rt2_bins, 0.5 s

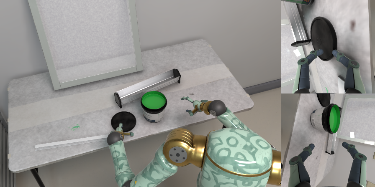R 399 198 909, 38 76 -53, 23 48 85, 52, tips 0 -32 97, 0 32 97. L 299 473 766, 76 13 -63, -62 -11 -78, 16, tips 0 13 96, 0 -14 96. Camera -491 126 1919, 66 20 -73, 27 -96 -3

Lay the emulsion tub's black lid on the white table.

0 128 128 128 128 128 128 95 128 128 128 128 128 128 135 129 129 121 169 127 81 128 140 128 128 119 129
